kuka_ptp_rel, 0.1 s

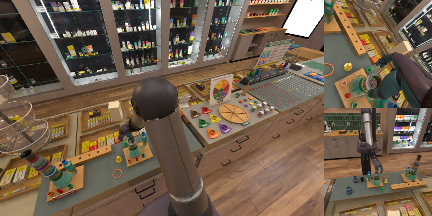R joints -14 29 -8 114 -102 -18 84, 525 120 207, -2 -1 -100, 85 52 -2, 70, tips 15 6 125, 24 89 126, 6 92 125, -10 41 66, -21 40 59. Torso joints 933. Base. Camera 19 120 866, 68 -31 -66, -41 -91 0

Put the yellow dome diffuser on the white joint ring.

PTP_REL {A1 -0.15, A2 2.18, A3 2.42, A4 -0.30, A5 9.26, A6 1.68, A7 -8.71}
GRIP(49.9)
SET_thumb({thumb_x 0.0, thumb_y 3.3, thumb_z 0.0})
SET_index({index_x 0.0, index_y -1.8, index_z 0.0})
SET_middle({middle_x -0.1, middle_y -2.8, middle_z -0.1})
